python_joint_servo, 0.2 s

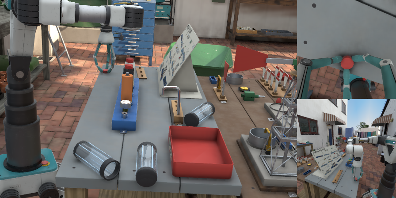R joints 93 13 -96 96 -94 84 26, 444 94 15, 0 0 -100, -55 -84 0, 27, tips 0 -18 199, 18 11 199, -18 10 199. Torso joints 282. Base. Camera -129 -1680 574, 40 85 -36, 91 -40 6
arm.servo_j([1.615, 0.234, -1.671, 1.675, -1.636, 1.462, 0.457])
arm.gripper.move(0.027)
arm.move_thumb(0.000, -0.018, 0.199)
arm.move_index(0.018, 0.011, 0.199)
arm.move_middle(-0.018, 0.010, 0.199)
torso.move(0.282)
base.move(0.000, 0.000, 0.000)

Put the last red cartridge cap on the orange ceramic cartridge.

arm.servo_j([1.621, 0.234, -1.666, 1.676, -1.629, 1.468, 0.457])
arm.gripper.move(0.011)
arm.move_thumb(0.000, -0.006, 0.195)
arm.move_index(0.000, 0.001, 0.193)
arm.move_middle(0.000, 0.000, 0.193)
